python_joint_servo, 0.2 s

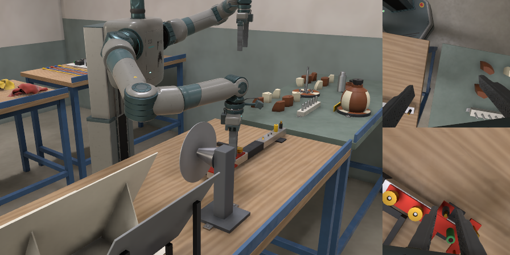R joints 65 55 -71 109 -104 93 45, 562 -328 78, 0 0 -100, 11 -99 0, 36. L joints 112 68 -83 121 -68 109 -123, 447 376 370, 0 0 -100, 0 100 0, 128. Torso joints 766. Base. Camera 830 -1605 648, -30 89 -33, 95 31 -1
right.servo_j([1.142, 0.952, -1.237, 1.896, -1.812, 1.627, 0.784])
right.gripper.move(0.036)
left.servo_j([1.960, 1.181, -1.445, 2.103, -1.181, 1.904, -2.144])
left.gripper.move(0.128)
torso.move(0.766)
base.move(0.000, 0.000, 0.000)

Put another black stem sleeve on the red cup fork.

right.servo_j([1.184, 0.992, -1.208, 1.941, -1.756, 1.677, 0.772])
right.gripper.move(0.026)
left.servo_j([1.961, 1.181, -1.444, 2.104, -1.181, 1.904, -2.143])
